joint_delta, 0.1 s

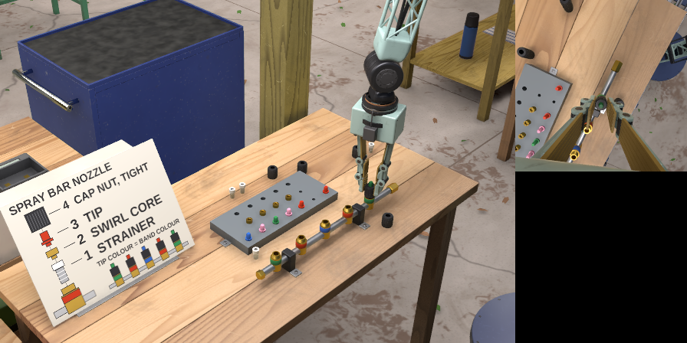R joints -6 44 125 1 11 121, 644 62 107, 0 0 -100, -90 44 0, 29. Torso joints 249. Base. Camera 890 1667 1248, 3 -82 -57, -100 -4 0

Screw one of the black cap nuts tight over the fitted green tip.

R500500500501499669491 B500500500
